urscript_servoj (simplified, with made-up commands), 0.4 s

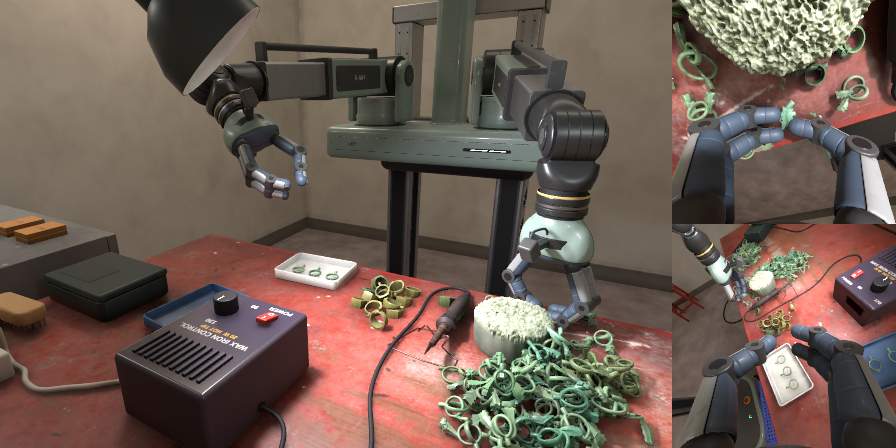R joints 5 88 162 53 -84 19, 667 -33 920, 16 79 -60, 90 -36 -24, 16, tips 0 -17 145, 12 16 147, -12 16 147. L joints 17 80 143 0 -80 50, 583 328 749, 0 0 -100, -40 -92 0, 5, tips 0 13 129, 12 -11 130, -12 -7 130. Torso joints 578. Camera 1156 339 1048, -82 -49 -31, -51 86 -2
right: servoj([0.0950, 1.5329, 0.162, 0.9320, -1.4671, 0.3368])
right: rq_move(223)
right: set_thumb([0.000, -0.017, 0.145])
right: set_index([0.012, 0.016, 0.147])
right: set_middle([-0.012, 0.016, 0.147])
left: servoj([0.2887, 1.4018, 0.143, 0.0000, -1.3984, 0.8720])
left: rq_move(245)
left: set_thumb([0.000, 0.013, 0.129])
left: set_index([0.012, -0.011, 0.130])
left: set_middle([-0.012, -0.007, 0.130])
set_torso([0.578])

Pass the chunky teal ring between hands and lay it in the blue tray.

left: servoj([0.2886, 1.4094, 0.143, 0.0002, -1.4071, 0.8732])
left: rq_move(248)
left: set_thumb([0.000, 0.012, 0.129])
left: set_index([0.012, -0.010, 0.130])
left: set_middle([-0.012, -0.008, 0.130])
